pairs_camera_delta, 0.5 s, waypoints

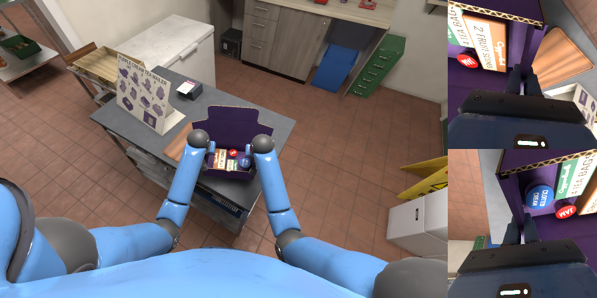R 139 31 853, 4 20 98, -99 -9 6, 13. L -79 13 863, 4 20 98, -99 -9 6, 13. Base. Camera 837, 0 -55 -83

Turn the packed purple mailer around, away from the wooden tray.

R: position x=+0 y=+0 z=+0 rotation rx=+0.0 ry=+0.0 rz=+0.1 grip=-13 | L: position x=+1 y=+0 z=+0 rotation rx=+0.0 ry=+0.0 rz=+0.1 grip=-13 | base forward=+1 left=-135 turn_left=+13.3
